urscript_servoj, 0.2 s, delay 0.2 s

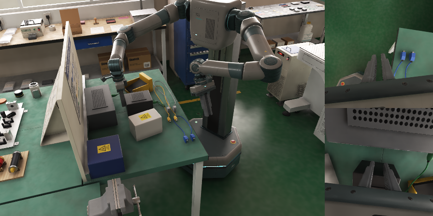R joints 76 22 -88 67 -98 82 75, 721 -151 73, -4 3 -100, -51 -86 -1, 28. L joints 73 51 -87 121 -117 106 147, 525 343 131, 8 38 -92, 98 -20 0, 14. Torso joints 810. Base. Camera 1464 984 968, -56 -59 -58, -71 71 -4
servoj([1.3267, 0.3895, -1.5307, 1.1710, -1.7130, 1.4370, 1.3157]) # right
rq_move(200) # right
servoj([1.2708, 0.8816, -1.5167, 2.1064, -2.0423, 1.8558, 2.5740]) # left
rq_move(227) # left
set_torso([0.810])
set_base([0.000, 0.000, 0.0000])

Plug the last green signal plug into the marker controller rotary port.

servoj([1.3417, 0.2942, -1.5553, 1.0510, -1.7775, 1.3993, 1.2926]) # right
servoj([1.2707, 0.8796, -1.5171, 2.1023, -2.0424, 1.8554, 2.5721]) # left
set_base([0.000, 0.000, 0.0003])
